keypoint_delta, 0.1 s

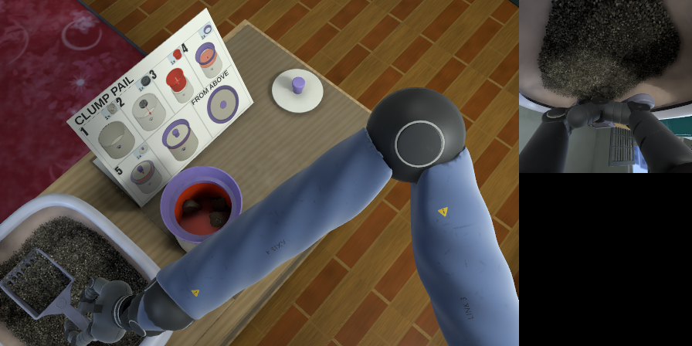R -362 1022 138, -69 71 11, -9 6 -99, 0, tips 0 -4 166, 15 -28 116, -15 31 178. Base. Camera 1173, 0 92 40, 100 0 0

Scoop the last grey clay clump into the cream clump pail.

R505501506500499500500499500t500507496i500499499m500483495 B500500499
